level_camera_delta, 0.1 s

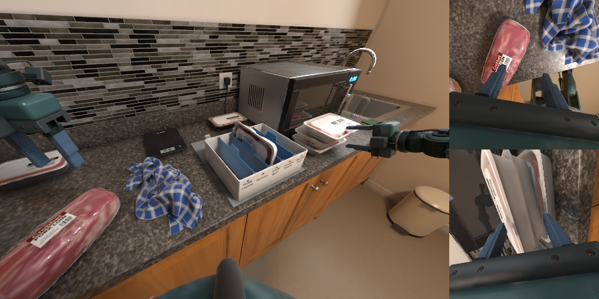R 491 308 497, -41 40 82, 19 91 -36, 64. L -321 188 219, 1 100 1, 100 0 -3, 59. Base. Head 1 37. Camera 1324, 0 60 80, 100 0 0

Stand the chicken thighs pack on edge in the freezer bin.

R492505517516501507500 L500500500 B500500500 E500499
